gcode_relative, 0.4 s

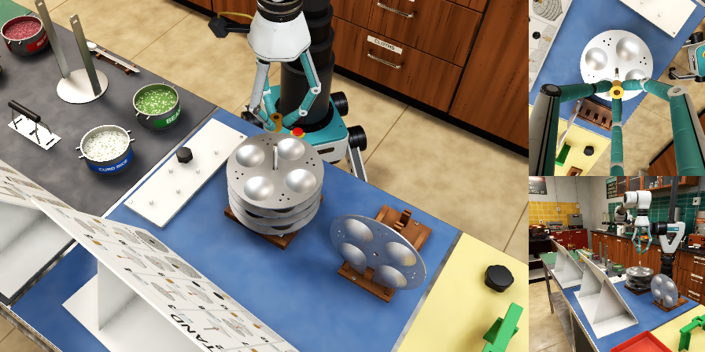R 642 -300 245, 0 0 -100, -63 78 0, 15, tips 0 -14 199, 12 7 199, -12 7 199. Base. Camera 1222 -485 879, -59 17 -79, 28 96 0

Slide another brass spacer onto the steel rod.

G91 G1 X0.3 Y0.2 Z-30.2 A0.0 B0.0 C0.0 S0.0
